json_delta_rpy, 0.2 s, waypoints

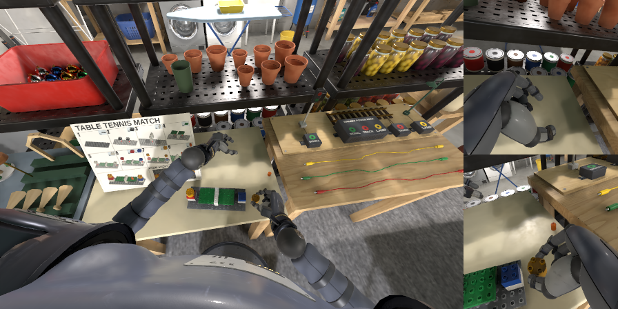R 359 -30 827, 25 63 -74, 93 -37 1, 14, tips 16 25 124, 17 65 125, 7 44 63, -10 41 57, -22 41 51. L 530 102 900, 33 -66 -67, -89 -45 1, 29, tips 15 -16 124, 15 -77 125, 7 -43 74, -10 -41 66, -22 -40 59. Camera 120 15 1455, 55 12 -83, 22 -98 0

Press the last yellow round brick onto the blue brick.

{"right": {"position": {"x": 5.8, "y": 17.6, "z": 12.0}, "rotation": {"roll": 0.5, "pitch": 0.1, "yaw": 9.0}, "grip": 0.00, "thumb": {"thumb_x": 4.7, "thumb_y": 32.0, "thumb_z": -12.0}, "index": {"index_x": 3.1, "index_y": -32.2, "index_z": -14.9}, "middle": {"middle_x": 0.0, "middle_y": 1.0, "middle_z": -0.8}, "ring": {"ring_x": 0.1, "ring_y": 2.0, "ring_z": -0.9}, "little": {"little_x": 0.4, "little_y": 0.0, "little_z": -0.2}}, "left": {"position": {"x": 8.6, "y": -5.3, "z": -8.1}, "rotation": {"roll": 0.1, "pitch": -0.1, "yaw": 0.9}, "thumb": {"thumb_x": -0.1, "thumb_y": 0.0, "thumb_z": 0.0}, "middle": {"middle_x": 0.0, "middle_y": 0.0, "middle_z": 0.1}, "ring": {"ring_x": -0.1, "ring_y": 0.3, "ring_z": -0.4}, "little": {"little_x": 0.2, "little_y": 0.0, "little_z": 0.1}}}
